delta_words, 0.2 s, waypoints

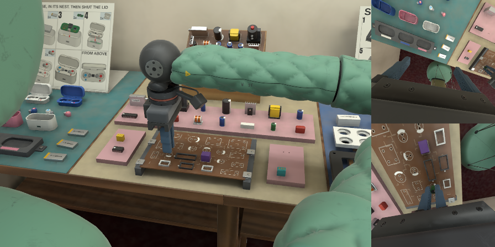R -62 476 696, 1 100 0, -24 0 -97, 11. L -415 265 792, 0 100 0, 99 0 -12, 110. Camera 1350, -2 52 86, 100 4 0

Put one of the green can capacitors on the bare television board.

R down 9 away 1 close 11 L right 0 tipaway 0
